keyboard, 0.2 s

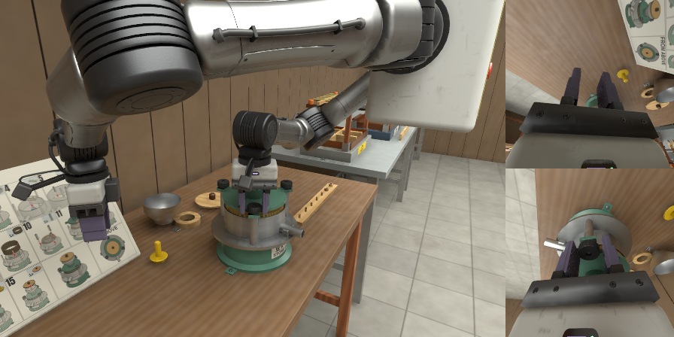R 4 328 670, -1 100 0, -100 -1 -1, 39. L -287 316 546, 0 100 0, -24 0 97, 30. Base. Camera 505, 0 34 94, 100 -1 0

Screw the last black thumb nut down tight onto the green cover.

R> d1 f1 q1
